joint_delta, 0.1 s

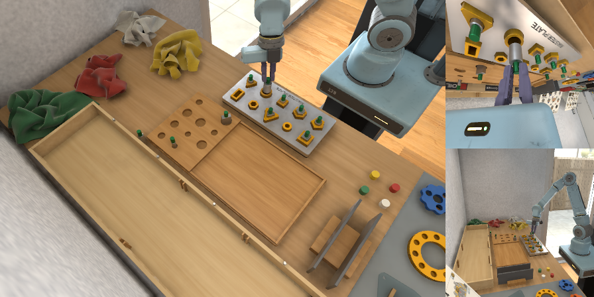R joints 68 21 38 129 4 37 -102, 400 -166 95, 22 27 -94, -75 66 1, 11. Torso joints 455. Base. Camera 918 157 737, -35 -36 -87, -68 73 -3

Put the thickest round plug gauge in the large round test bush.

R502502499500499499498489 B500500500
